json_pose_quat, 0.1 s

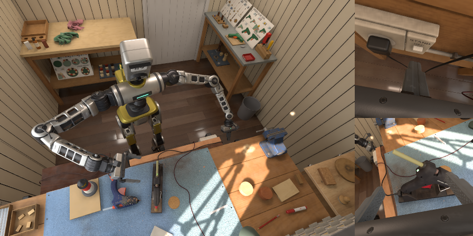R 467 -184 1134, 37 78 -50, 90 -43 0, 110. L 456 548 796, 56 -12 -82, -21 -98 0, 0. Base. Camera 776 -222 2030, -45 34 -83, 49 87 9
{"right": {"position": [0.467, -0.184, 1.134], "rotation": [0.265, -0.732, -0.464, -0.422], "gripper": 0.110}, "left": {"position": [0.456, 0.548, 0.796], "rotation": [0.033, 0.949, -0.100, 0.297], "gripper": 0.000}, "base": [0.000, 0.000, 0.000]}

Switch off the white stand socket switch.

{"right": {"position": [0.467, -0.185, 1.134]}, "left": {"position": [0.470, 0.546, 0.792], "rotation": [0.032, 0.949, -0.099, 0.297]}}
